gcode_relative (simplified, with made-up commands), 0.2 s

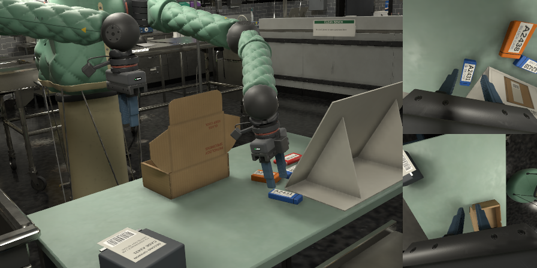R 915 -78 244, -1 0 -100, -97 -26 1, 26. L 1035 260 55, 8 16 -98, -46 88 11, 52. Base. Camera 1934 -335 504, -88 38 -28, 41 91 -6

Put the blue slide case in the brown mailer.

T2 G91 G1 X0.8 Y-0.6 Z-23.2 A-0.5 B-0.2 C0.0 S51.9
